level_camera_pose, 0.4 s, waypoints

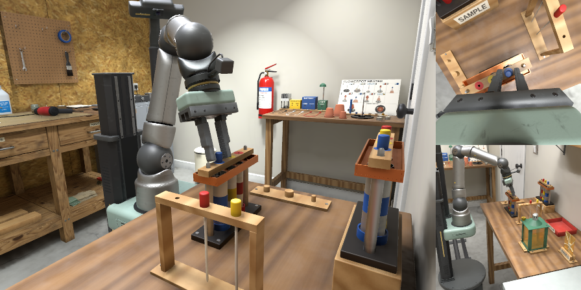R -3 145 522, 20 94 -26, -80 0 -60, 26. Camera 312, -1 24 97, 100 2 0
R499536380520594474420500440026

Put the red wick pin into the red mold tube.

R499528378520594473419500441026
